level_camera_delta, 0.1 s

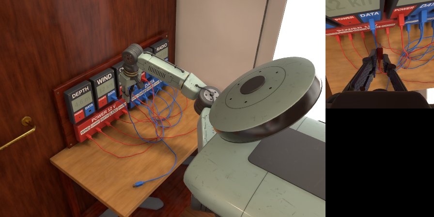R -161 814 1161, -16 97 18, 73 0 68, 14. Base. Camera 1832, 0 61 80, 100 0 0

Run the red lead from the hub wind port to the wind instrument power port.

R457512485500485501486 B500500500
